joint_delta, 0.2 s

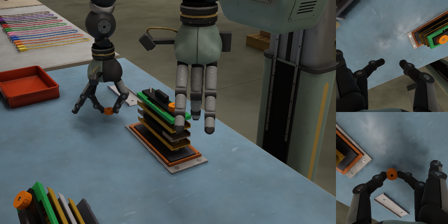R joints 111 18 -133 106 -50 10 -151, 497 -115 42, 0 1 -100, 82 -58 0, 20, tips 0 -20 144, 23 89 140, 0 17 146, -23 89 140. L joints 135 47 -133 117 -70 22 -153, 476 285 206, 1 0 -100, -59 -81 -1, 33, tips 0 27 145, 23 -103 129, 0 -25 147, -23 -100 132. Torso joints 729. Base. Camera 813 776 488, -44 -78 -45, -87 50 -1

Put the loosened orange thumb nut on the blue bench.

R475494492488513479494485t500516494i500501500m500477490r500501500 L500500500500500500500501t500499501i500500500m500500499r500497497 B500500500
